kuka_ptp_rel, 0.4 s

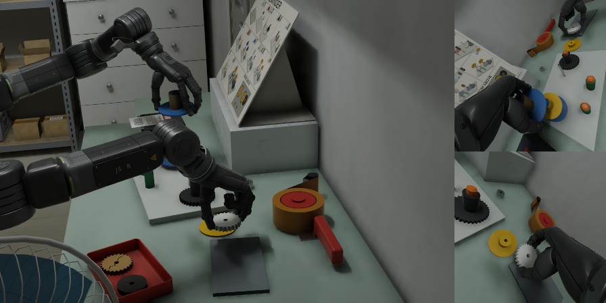R joints 123 60 -107 80 102 -57 -4, 623 -363 917, 0 0 -100, 92 38 0, 50, tips 16 14 124, 23 79 125, 6 79 125, -10 40 59, -21 40 53. L joints 110 25 -68 88 80 -83 27, 575 32 1019, 0 0 -100, -81 58 0, 81, tips 15 -1 124, 21 -96 127, 4 -98 126, -12 -96 122, -27 -96 107. Torso joints 162. Base. Camera 442 -1449 1537, 16 90 -40, 98 -19 -4

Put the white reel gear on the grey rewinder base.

R: PTP_REL {A1 5.58, A2 -5.53, A3 -0.48, A4 7.56, A5 -3.55, A6 -2.42, A7 14.75}
R: GRIP(35.1)
R: SET_little({little_x -0.3, little_y 0.8, little_z -1.8})
L: GRIP(66.5)
